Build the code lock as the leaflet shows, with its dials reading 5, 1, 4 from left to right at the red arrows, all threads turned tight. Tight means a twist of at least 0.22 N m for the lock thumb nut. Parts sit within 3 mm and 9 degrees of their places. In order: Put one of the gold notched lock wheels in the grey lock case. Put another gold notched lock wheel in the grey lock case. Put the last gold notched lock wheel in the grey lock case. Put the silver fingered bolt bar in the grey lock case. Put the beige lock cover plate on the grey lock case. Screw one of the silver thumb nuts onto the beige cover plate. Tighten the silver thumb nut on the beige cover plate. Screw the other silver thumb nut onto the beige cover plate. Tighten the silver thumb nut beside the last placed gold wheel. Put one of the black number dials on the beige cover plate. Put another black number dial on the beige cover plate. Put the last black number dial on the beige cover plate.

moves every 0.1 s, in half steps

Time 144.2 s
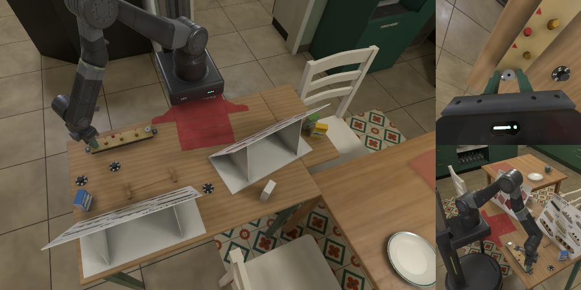C557 R375737398500600500590500456036e418599422

R502498500500412500500
R502498502500390500500
R502500502500386500500
R500500502500386500500
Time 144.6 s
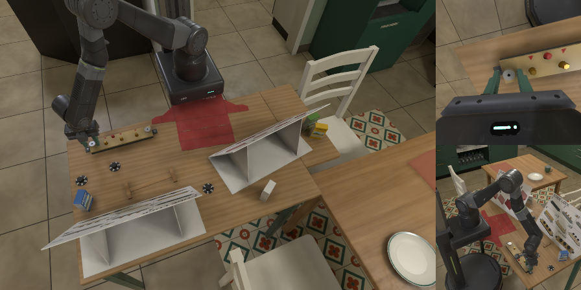C557 R375737398500600500594500533036e418599422

R500498502500388500500
R500498502500388500500
R502498502500386500500
R502498500500386500500
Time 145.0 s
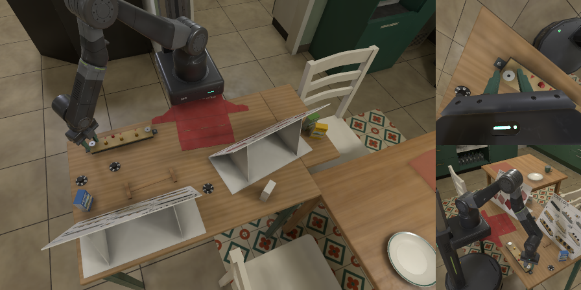C557 R375737398500600500539500592036e418599422

R502498500500388500500
R500500502500388500500
R500500502500386500500
R502498502500386500500
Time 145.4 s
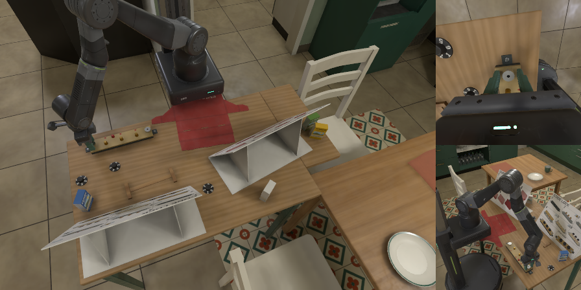C557 R375737398500600500457500590036e418599422

R502498502500388500500
R502498502500388500500
R500498502500388500500
R500498500500386500500
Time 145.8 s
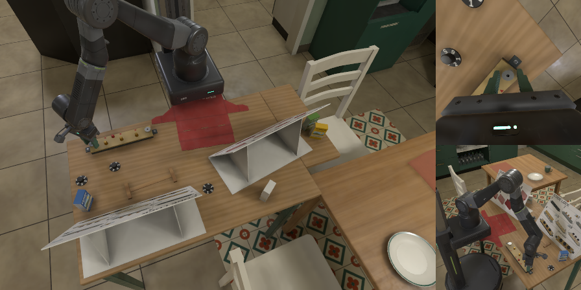C557 R375737398500600500404500529036e418599422

R500500500500386500500
R502500502500388500500
R502498502500388500500
R502498502500386502500
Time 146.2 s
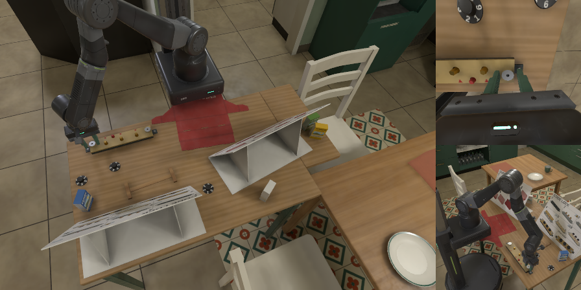C557 R375737398500600500414500448036e418599422

R500498502500386502500
R500498502500388500500
R500498502500388500500
R502500502500386500500
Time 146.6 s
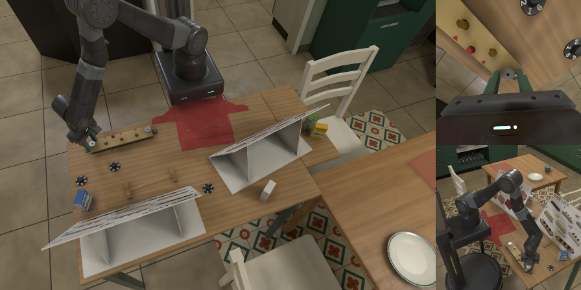C557 R375737398500600500481500402036e418599422

R502500500500394500500
R502498500500434500500
R502498502500476500500
hold
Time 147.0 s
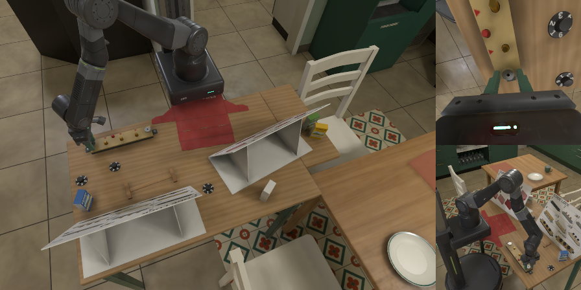C557 R375737398500600500521500402036e418599422

R500498502500500500464
hold
hold
hold
hold
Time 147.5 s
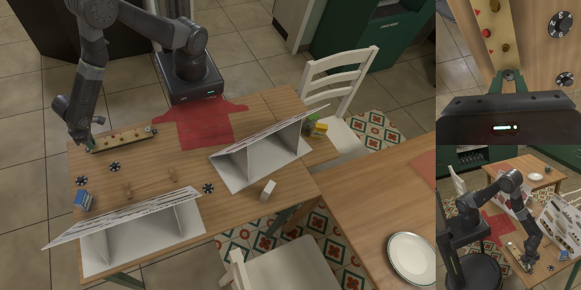C557 R375737398500600500521500402024e418599422

hold
R502500500500508500500
R502500500500546500500
R502500500498588500500
R502500500500610500500
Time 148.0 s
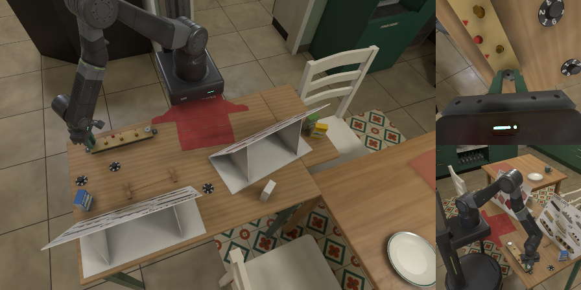C557 R375737398500600500499500400023e418599422

R502500500500614500500
R502500500500614500500
R500498500500614502500
R500498498500614502500
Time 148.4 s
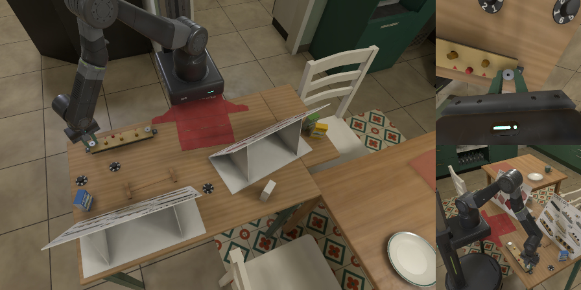C557 R375737398500600500419500442023e418599422

R500498498500614500500
R500498498498616500500
R500498498498616502500
R500498498498614502500
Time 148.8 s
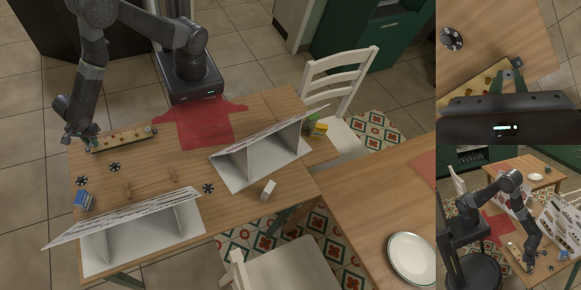C557 R376737398500600501402500522023e418599422

R498498498498614502500
R498498498498614502500
R498498498500614502500
R498498498500614502500
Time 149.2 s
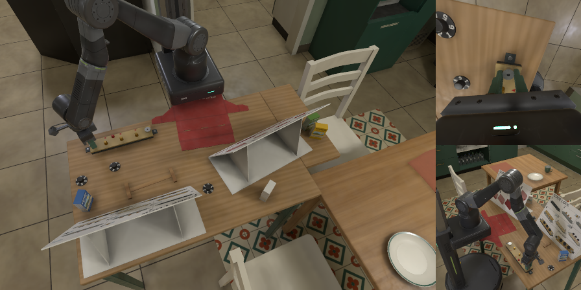C557 R376737398501600501451500587023e418599422

R496498499498614502500
R496498499498614502500
R496498499500614502500
R496498501500616502500
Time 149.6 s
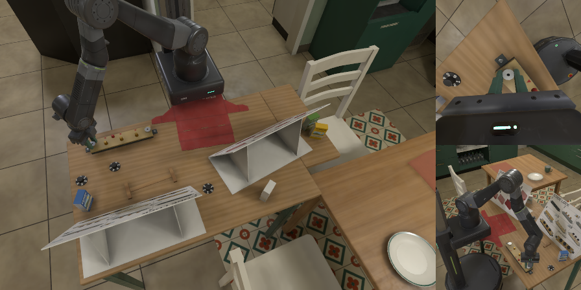C557 R376737398501600500521500598023e418599422

R496498501500616502500
R496498501500614502500
R496498503500614502500
R496498503500614502500
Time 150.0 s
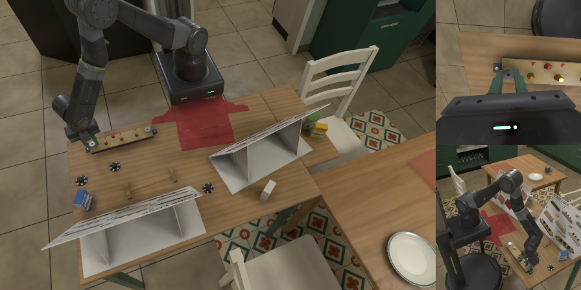C557 R376737398501600500592499540023e418599422

R498498502500614502500
R498498502502614502500
R498498502502606502500
R498498502500568502500
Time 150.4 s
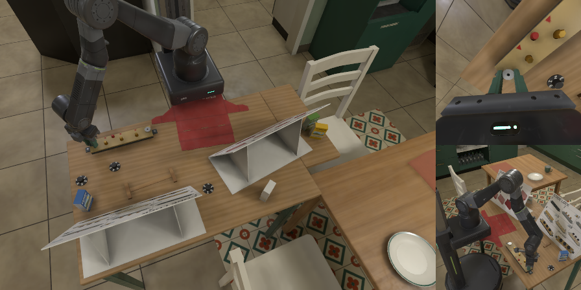C557 R376737398500600500592500461023e418599422

hold
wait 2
R500498502500500502513
hold
hold
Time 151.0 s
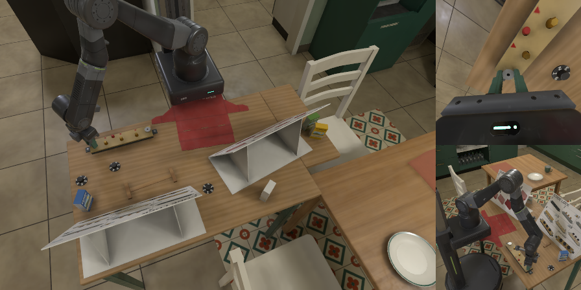C557 R375737398500600500587500450023e418599422

hold
hold
R500498502500500500500
R500498502500474500500
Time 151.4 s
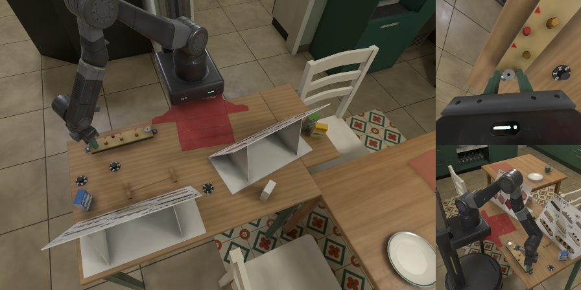C557 R375737398500600500587500450036e418599422

R500498502500430500500
R502498502500400500500
R502498502500388500500
R502500502500386500500
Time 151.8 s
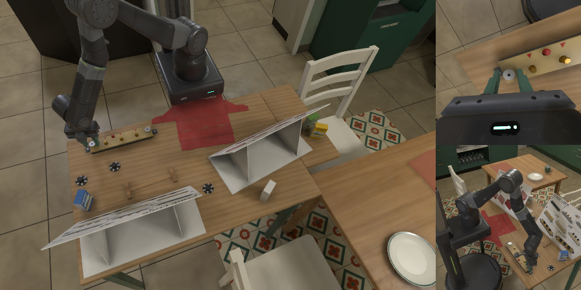C557 R375737398500600500597500523036e418599422

R502500500500388500500
R502498500500388500500
R500498502500386500500
R500498502500386500500
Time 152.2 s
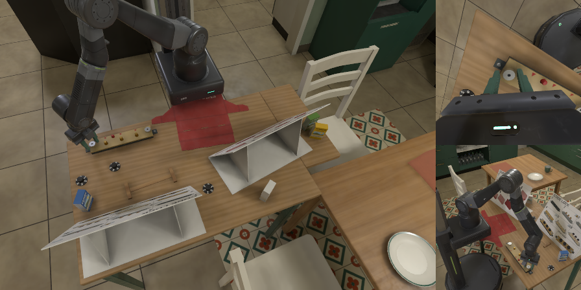C557 R375737398500600500548500588036e418599422

R500500502500388500500
R502498502500388500500
R502498502500386500500
R502498502500386500500
